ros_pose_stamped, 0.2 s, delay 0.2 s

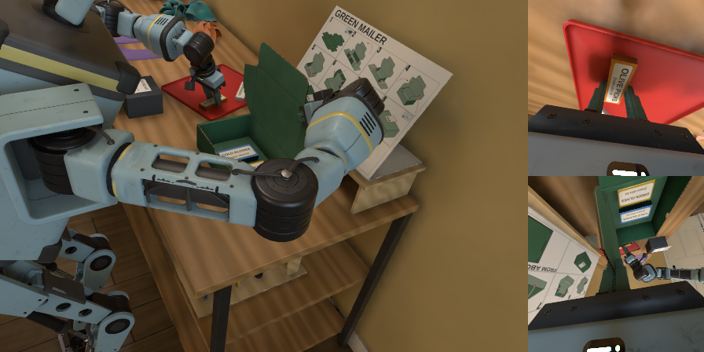R 586 -159 220, 0 77 -64, -100 -1 0, 2. L 556 280 25, 32 12 -94, -33 94 1, 32. Base. Camera 37 -819 747, 44 62 -65, 87 -48 12
right_pose: {position: {x: 0.5862, y: -0.1594, z: 0.2203}, orientation: {x: -0.644, y: 0.638, z: 0.299, w: 0.300}}
right_gripper: {position: 0.0023}
left_pose: {position: {x: 0.5564, y: 0.2796, z: 0.0255}, orientation: {x: -0.165, y: 0.971, z: 0.033, w: 0.171}}
left_gripper: {position: 0.0320}
base: {forward: 0.0000, left: 0.0000, turn_left: 0.000}

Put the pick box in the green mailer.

right_pose: {position: {x: 0.5859, y: -0.1592, z: 0.2204}, orientation: {x: -0.643, y: 0.638, z: 0.300, w: 0.299}}
right_gripper: {position: 0.0001}
left_pose: {position: {x: 0.5413, y: 0.2685, z: 0.0982}, orientation: {x: -0.140, y: 0.975, z: 0.030, w: 0.172}}
left_gripper: {position: 0.0000}
base: {forward: 0.0001, left: 0.0001, turn_left: 0.000}
